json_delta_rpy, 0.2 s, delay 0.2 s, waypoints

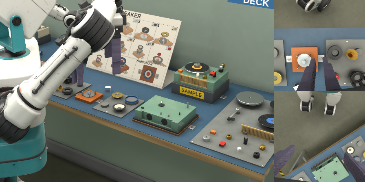R 369 50 1120, 0 0 -100, 0 100 0, 128. L 289 420 891, 1 0 -100, -77 64 0, 18. Camera 135 -1271 1684, 21 87 -45, 97 -23 0

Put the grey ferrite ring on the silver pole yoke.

{"right": {"position": {"x": 0.1, "y": -0.2, "z": 0.0}, "rotation": {"roll": 0.0, "pitch": -0.1, "yaw": 0.2}}, "left": {"position": {"x": -41.2, "y": 24.9, "z": -7.8}, "rotation": {"roll": 0.1, "pitch": 0.2, "yaw": 10.5}, "grip": 0.45}}
